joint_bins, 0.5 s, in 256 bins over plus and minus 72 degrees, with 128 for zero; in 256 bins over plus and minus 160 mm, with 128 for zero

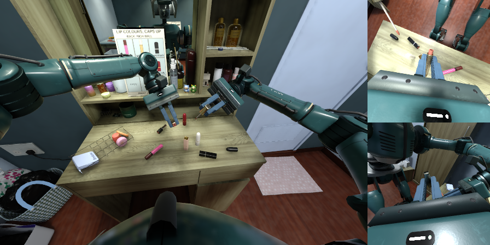R joints 72 46 -68 86 -17 90 -114, 399 -111 1003, -58 81 -7, 68 53 52, 14. L joints 103 14 -104 70 142 -86 59, 446 -12 919, -48 -35 -81, -24 93 -26, 13. Torso joints 275. Base. Head -7 41. Camera 113 -10 1210, 75 -9 -66, -12 -99 0

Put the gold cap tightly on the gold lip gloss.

121 110 134 123 142 135 112 1 121 139 143 136 131 121 193 1 128 128 128 128 128 128
